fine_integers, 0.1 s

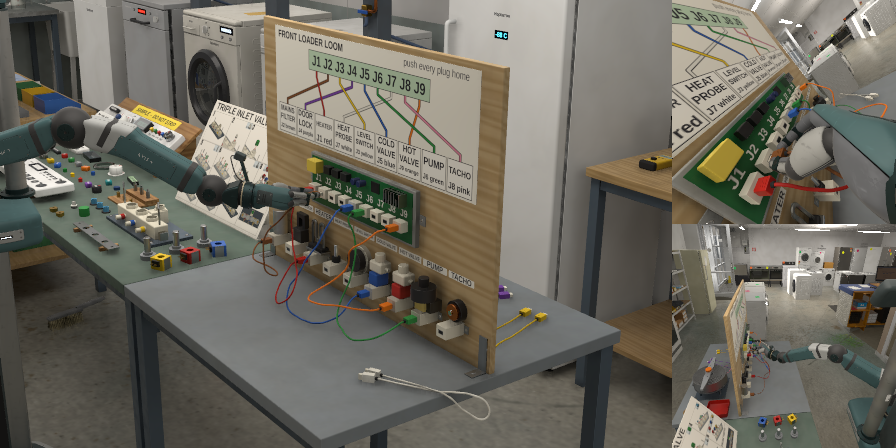R 458 782 260, -14 98 -12, 99 14 -4, 4, tips 15 33 124, 15 60 125, 7 45 62. Base. Camera 2587 -144 995, -86 40 -33, 42 91 -1
45775,78181,26009,-12066,-13373,-10249,440,1463,3330,12389,1546,6025,12512,696,4516,6220,0,0,0

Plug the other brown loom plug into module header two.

45679,78454,25968,-12071,-13372,-10221,0,1706,5314,11693,1949,4028,11713,693,4516,6231,16,0,-1
